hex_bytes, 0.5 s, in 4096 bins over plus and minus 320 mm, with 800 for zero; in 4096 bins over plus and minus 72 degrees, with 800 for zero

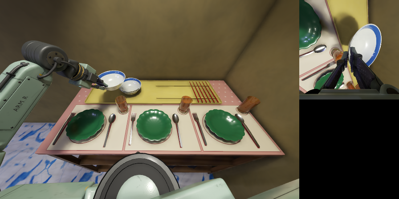R -243 326 396, 14 85 51, 22 -53 82, 6. Base. Head -14 47. Camera 534, 0 73 68, 100 0 0

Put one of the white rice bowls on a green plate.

9A65506A77FF72A95DFFE800800800800800
